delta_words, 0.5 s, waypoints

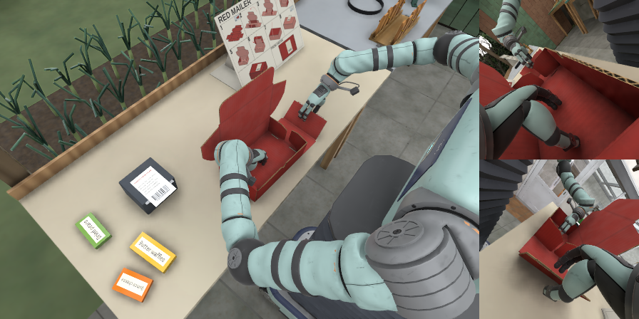R 266 779 690, -14 98 -10, -80 -17 -58, 35, tips 13 16 104, 18 63 106, 4 64 105. L 73 815 488, 0 100 1, -69 1 -72, 60, tips 12 -2 104, 18 -74 105, 4 -74 105. Base. Camera 829, 2 84 54, 100 -3 0

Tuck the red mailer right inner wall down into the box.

R left 1 away 1 close 15t500506500i500489499m500493500 L down 10 near 2 tipaway 0 close 1t501497501i500499500m499496502 B500500500
